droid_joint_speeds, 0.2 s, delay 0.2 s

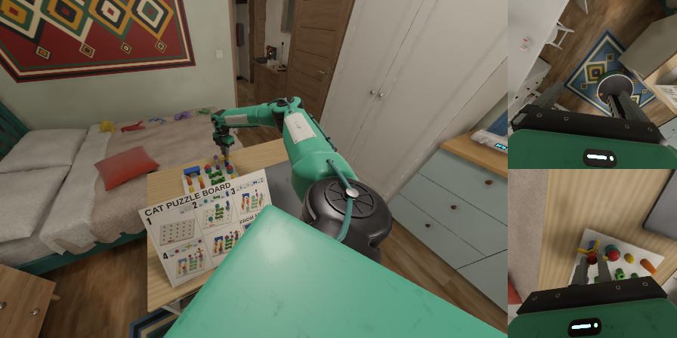R joints 87 56 -110 58 -79 70 -90, 662 -593 111, 1 1 -100, -100 1 -1, 19. L joints 141 67 -125 99 110 -100 28, 519 460 447, 0 0 -100, 0 -100 0, 110. Torso joints 736. Base. Head -55 43. Camera 103 -68 695, 42 -60 -68, -82 -57 0

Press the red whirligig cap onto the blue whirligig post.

[-0.03, -0.02, 0.01, -0.04, 0.01, -0.02, -0.02, 1.00, 0.00, -0.01, 0.00, -0.01, 0.00, 0.00, 0.00, 0.00, 0.000, 0.000, 0.000, 0.00, 0.00, 0.00]
